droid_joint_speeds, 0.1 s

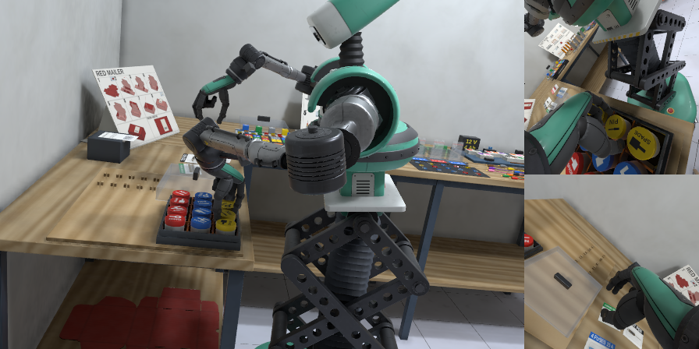R joints 78 78 -56 138 72 -75 45, 424 -200 1002, 0 0 -100, 97 26 0, 36, tips 14 22 124, 24 72 125, 6 73 125, -10 40 66, -22 39 59. L joints 63 79 -68 129 112 -72 -76, 300 184 862, 1 -1 -100, 47 88 0, 35, tips 15 -13 124, 15 -80 126, 7 -44 65, -10 -42 57, -22 -41 52. Torso joints 221. Camera 169 1317 1298, 5 -96 -28, -99 -9 13

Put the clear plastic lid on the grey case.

[0.21, -0.81, -0.67, -0.03, -0.74, -0.39, 0.90, 0.63, 0.000, 0.000, 0.000, 0.000, 0.000, 0.000, 0.000, 0.000, 0.000, 0.000, 0.000, 0.000, 0.000, 0.000, 0.000, 0.18, 0.09, 0.17, 0.12, 0.21, -0.14, 0.22, 0.62, 0.000, 0.000, 0.000, 0.000, 0.000, 0.000, 0.000, -0.003, 0.018, 0.001, -0.003, -0.012, -0.001, -0.004, -0.014, -0.004]
